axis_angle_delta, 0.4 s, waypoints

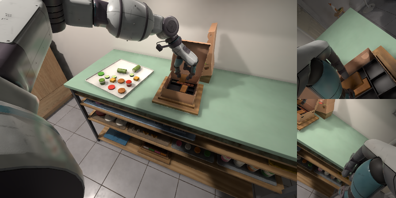R 522 -250 292, 1 0 -100, 93 38 0, 22, tips 21 36 153, 30 80 154, 6 79 154. L 779 335 134, 12 4 -99, -36 93 -1, 15, tips 21 -32 153, 23 -80 154, 9 -55 80. Base. Head 44 44. Camera 217 56 539, 52 50 -69, 69 -72 0

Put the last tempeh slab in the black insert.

right position: -0.1 0.0 0.0; rotation: 0.91 -0.38 0.18 0.1; thumb: 0.0 0.0 0.0; middle: 0.0 0.0 0.0
left position: 0.6 -1.1 -0.1; rotation: -0.22 -0.29 -0.93 1.4; gripper: 0.0; thumb: 0.1 -0.7 -0.1; index: 0.1 0.5 -0.1; middle: 0.0 0.0 0.0
base: 0.0 0.0 0.0
head: 0.0 -0.1
